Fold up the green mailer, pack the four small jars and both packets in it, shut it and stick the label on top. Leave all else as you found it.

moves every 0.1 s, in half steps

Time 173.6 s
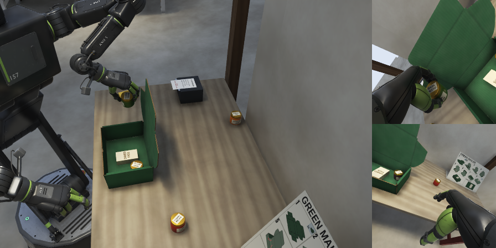C542 R409709396508598518600491503096t515488623i524605625m507607625r490540566l479539560e311637390 L440696509515596525401515502043t515482624i523425625m506423625r490458556l478458551e447613549

L509564467477530499500
L514560471476528500500t500479495r500499500
L514556474476528500500e518568541
L514554474474528498500e519586560
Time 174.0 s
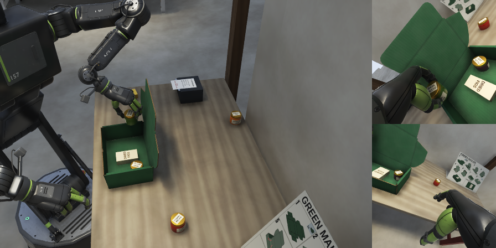C542 R409709397508598518600491503096t515488623i524605625m507607625r490540566l479539560e311637390 L443710501519598505404517521043t515482624i523425625m506423625r490457556l478458551e451626552

L511536485482520498500e511560548
L507512495e504524524
Le501506509
L498498501497500499500
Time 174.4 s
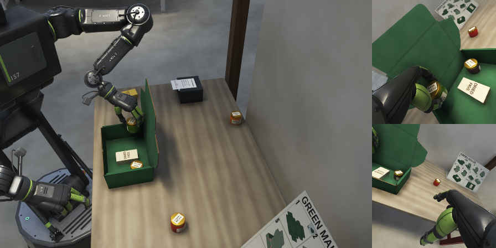C542 R409709397508598518600491503096t515488623i524605625m507607625r490540566l478539560e311637390 L444715498519598496406520528043t515482624i523425625m506423625r490457556l478458551e453634558

hold
hold
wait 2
L499498503
L501498504
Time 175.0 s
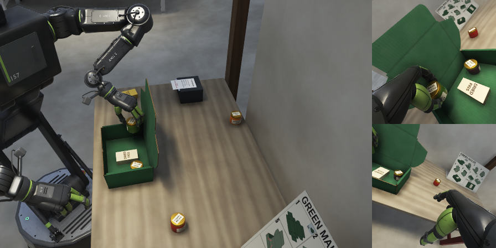C542 R409709397508598518600491503096t515488623i524605625m507607625r490540566l478539560e311637390 L444715498520598495406520527043t515482624i523425625m506423625r490457556l478458551e453634558

hold
hold
L499498503
hold
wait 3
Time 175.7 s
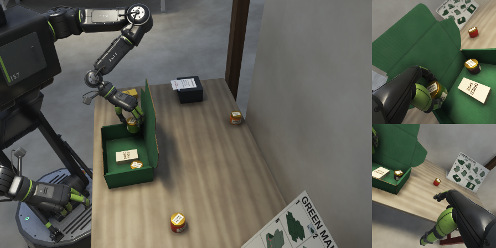C542 R409709397508598518600491503096t515488623i524605625m507607625r490540566l479539560e311637390 L444715498520598495406520527043t515482624i523425625m506423625r490457556l478458551e453634559

Re504500499 L495538503e502548506
L492578503499500503500e498598511
L495582503e494600519
L499564503e492570513
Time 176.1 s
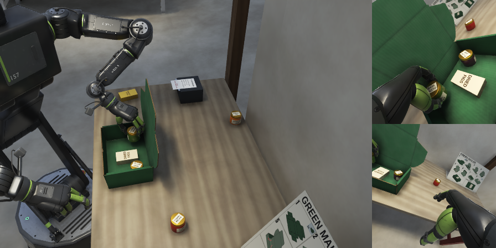C542 R409709397508598518600491503096t515488623i524605625m507607625r490540566l478539560e311637390 L444730498518598496406519527043t515482624i523425625m506423625r490457556l478458551e452649561

L499548503e494542502
L498534501e495524493
L497516502
L499502503
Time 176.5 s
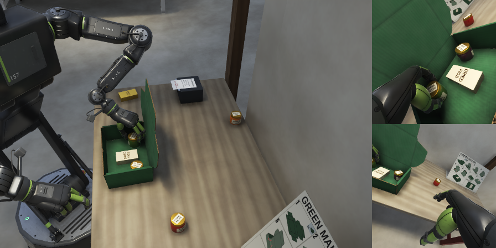C542 R409709397508598518600491503096t515488623i524605625m507607625r490540566l478539560e311637390 L443736498519598495406519527043t515482624i523425625m506423625r490457556l478458551e451656560

hold
L499498503
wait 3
Lt501486497i500506499m500508498
Lt500497500i500501500m500502500
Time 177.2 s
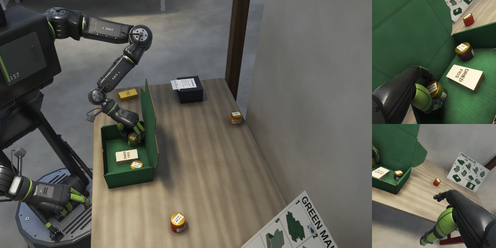C542 R409709397508598518600491503096t515488623i524605625m507607625r490540566l479539560e311637390 L444736499519598495406519527043t515482624i524425625m506423625r490457556l478458551e451656561

Lt500501500i500498500m500498500
Lt500503500i500496500m500496500
Lt500506500i500493500m500493500r500500501l500500501
Lt500508500i500493500m500492500r500502503l501502503
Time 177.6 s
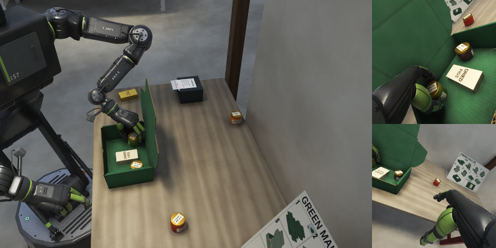C542 R409709397508598518600491503096t515488623i524605625m507607625r490540566l478539560e311637390 L443736499518598495406519527053t515487624i524419625m506418625r490457557l478458552e451656560

Lt500505500m500492500r500501503l501503504
Li500498500r500502506l500501504
L501492502m500495500l500500503
L501468502m500497500r500500504l500500503
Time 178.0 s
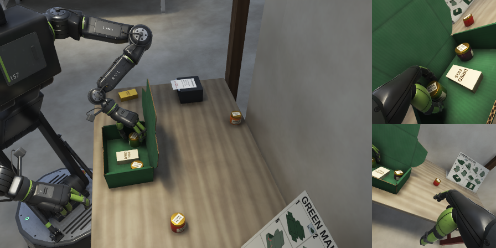C542 R409709397508598518600491503096t515488623i524605625m507607625r490540566l479539560e311637390 L443735499518598495406519527061t515491624i524416625m507413625r490459563l478460556e451656561

L499438503r500500502
L497416499r500500502l500500502e505452507
L494404495503498498500m500503500e505446494
L488396486505496494500m500505500r500500502e504446473
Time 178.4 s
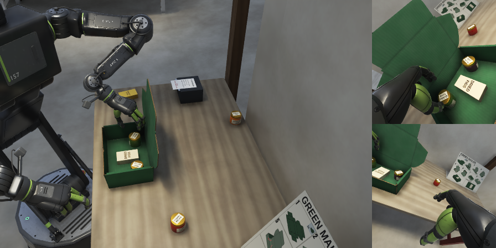C542 R409709397508598518600491503096t515488623i524605625m507607625r490540566l479539560e311637390 L443716498520598497406520526061t515491624i524416625m507413625r490459565l478460559e452646562

L484396480507494493500l501501501e502448457
Re503504501 L487396477507492493500e500448457
L493396478504492492500e495428460
L498396482503494491500e487404463
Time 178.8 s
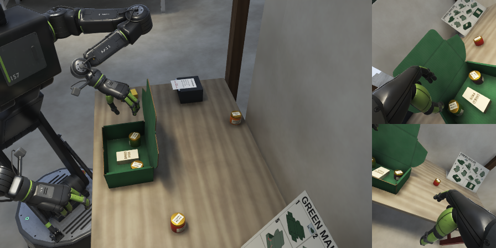C542 R409709396508598518600491503096t515488623i524605625m507607625r490540566l479539560e311638389 L441694492526597501406525522060t515491624i524416625m507416625r490459566l479461560e452633554

L504396485500494490500e484410480
L518396490497494488500e485432503
L532404497497494488500e490450524
L549412505494492492500e490460543
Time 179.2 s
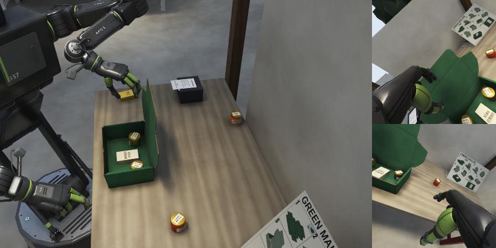C542 R409709396508598518600491503096t515488623i524605625m507607625r490540566l479539560e311637389 L447672490534594501407533517060t515491624i524416625m507416625r490459566l479461560e449617554

L564422512495488496500
L575436521495486503500
L585450529493484507500
L594468538496484508500
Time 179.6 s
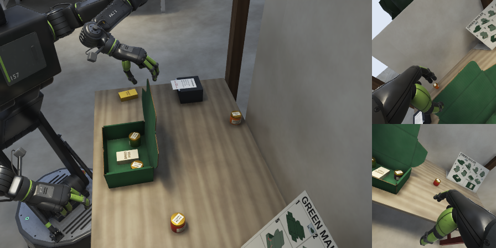C542 R409709397508598518600491503096t515488623i524605625m507607625r490540566l478539560e311637389 L464659495531595501405531506060t515491624i524416625m507416625r490459566l479461560e448613567

L595486544498486504500e496512558
L593500548498488501500e496516551
L591508552497488499500e495522547
L588518554498490497500e497528541
